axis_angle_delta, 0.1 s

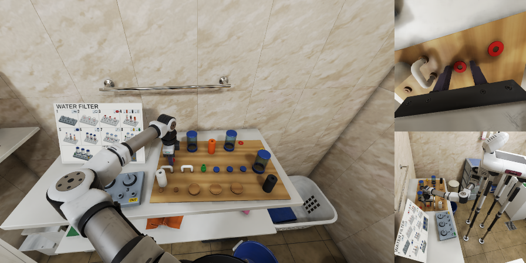R 684 325 840, -1 0 -100, 94 34 -1, 44. Base. Head 20 39. Camera 250 29 1433, 73 27 -63, 34 -94 0

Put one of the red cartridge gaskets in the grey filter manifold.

rotation: -0.28 0.96 -0.04 0.1; gripper: 2.2
base: 0.0 0.0 0.0
